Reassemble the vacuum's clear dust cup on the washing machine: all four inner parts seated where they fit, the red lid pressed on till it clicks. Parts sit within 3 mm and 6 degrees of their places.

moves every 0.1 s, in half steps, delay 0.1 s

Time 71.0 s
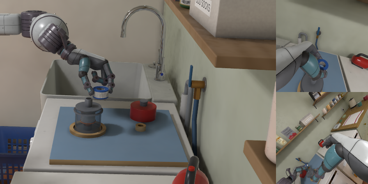C520 R368588559574533558561504421119t521486652i530630654m506630655e264669513 L471637621531570436410501457029t521476653i522410655m509444578e389612750

L469516514e497506516
L488508503e497498508
hold
L498500498500502502500
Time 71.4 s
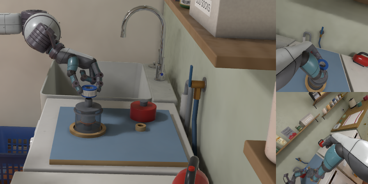C520 R368588559574533558561504421119t521486652i530630654m506630655e264669513 L463638624532571437411501455029t521476653i522410655m509444578e388613755

hold
hold
L500510500
L500520498
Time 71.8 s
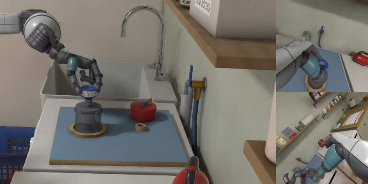C520 R368588559574533558561504421119t521486652i530630654m506630655e264669513 L463638624531571437410500456029t521476653i522410655m509444578e388612755

L500524498
L502522498
L500522500
L498528500e500512500
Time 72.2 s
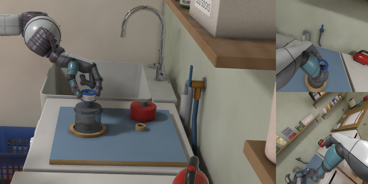C520 R368588559574533558561504421119t521486652i530630654m506630655e264669513 L463642624531571437410500456029t522476653i522410655m509444578e388615755

L500534500e500512500
L500534498
L500530498
L500522498
